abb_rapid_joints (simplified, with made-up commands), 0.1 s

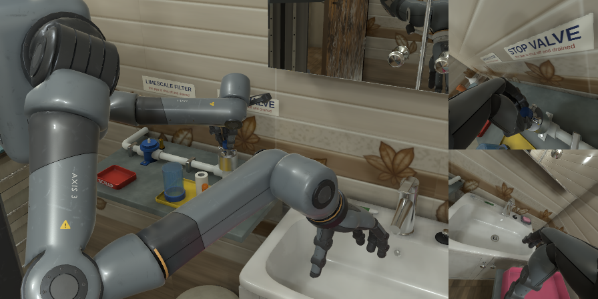R joints -32 35 15 131 38 -63 4, 389 -425 216, 1 1 -100, 100 0 1, 96, tips 17 -13 122, 29 106 123, 6 107 125, -18 107 121. L joints 26 10 -37 73 -9 -105 115, 568 184 127, 1 1 -100, -16 -99 -1, 16, tips 16 -29 123, 25 -63 125, 6 -61 123, -14 -42 56. Torso joints 911. Base. Camera -157 -917 819, 48 74 -48, 82 -56 -5
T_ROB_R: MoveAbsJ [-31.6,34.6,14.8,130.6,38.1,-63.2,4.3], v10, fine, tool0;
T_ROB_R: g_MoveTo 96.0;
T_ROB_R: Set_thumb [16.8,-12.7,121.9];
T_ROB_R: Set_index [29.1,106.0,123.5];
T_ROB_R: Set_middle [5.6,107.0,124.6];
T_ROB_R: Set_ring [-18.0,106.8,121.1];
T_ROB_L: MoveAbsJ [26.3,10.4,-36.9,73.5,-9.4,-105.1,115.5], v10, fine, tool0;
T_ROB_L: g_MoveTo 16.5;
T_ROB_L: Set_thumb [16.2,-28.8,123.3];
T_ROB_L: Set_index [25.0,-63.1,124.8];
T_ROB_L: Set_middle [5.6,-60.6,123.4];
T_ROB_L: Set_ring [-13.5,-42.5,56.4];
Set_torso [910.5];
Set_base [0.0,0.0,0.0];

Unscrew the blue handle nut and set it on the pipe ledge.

T_ROB_L: MoveAbsJ [27.1,9.4,-36.1,72.0,-9.3,-106.6,116.9], v60, fine, tool0;
T_ROB_L: g_MoveTo 1.5;
T_ROB_L: Set_thumb [20.2,-46.6,118.3];
T_ROB_L: Set_index [23.9,-53.0,121.8];
T_ROB_L: Set_middle [5.6,-55.2,121.3];
T_ROB_L: Set_ring [-13.4,-42.1,56.4];
Set_base [0.1,0.0,0.0];
